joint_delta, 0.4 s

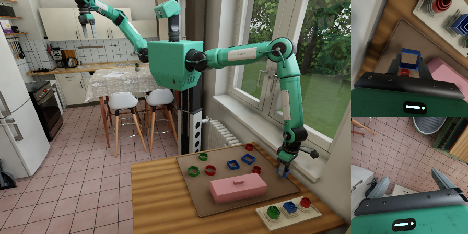R joints 5 128 23 103 -45 104 -154, 397 -420 708, 0 0 -100, 0 100 0, 110. L joints 7 105 -84 85 -35 24 24, 144 788 106, -1 0 -100, 98 -18 -1, 43. Torso joints 853. Base. Camera 996 850 757, -66 -60 -45, -66 75 -2

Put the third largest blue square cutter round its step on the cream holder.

R501499500500500501500500 L498440639372375639449494 B500500500
